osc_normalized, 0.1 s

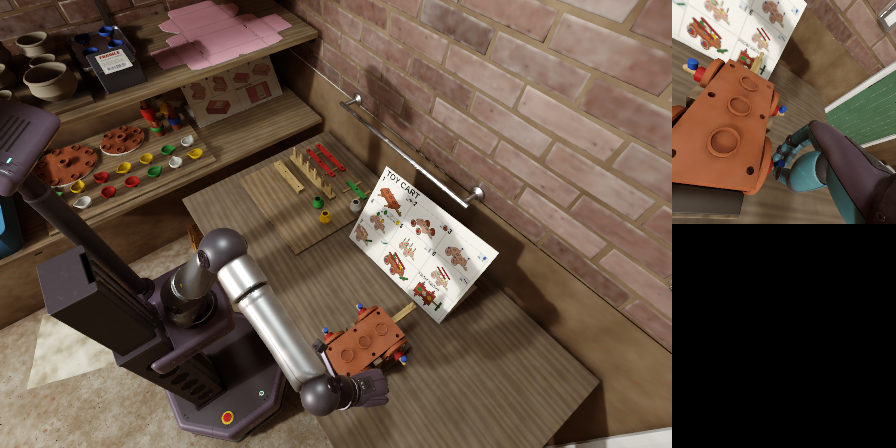R 334 -504 918, 1 -2 -100, 96 -28 2, 4, tips 15 37 125, 25 55 126, 7 57 125, -10 43 56, -22 42 51. Base. Camera 169 -610 1865, 34 48 -81, 81 -58 -1

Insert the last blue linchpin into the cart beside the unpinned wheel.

[0.000, 0.000, 0.000, 0.000, 0.000, 0.000, 1.00, -0.004, -0.041, 0.013, 0.008, 0.026, 0.010, 0.001, 0.016, 0.008, 0.000, 0.000, 0.000, 0.000, 0.000, 0.000, 0.000, 0.000, 0.000]
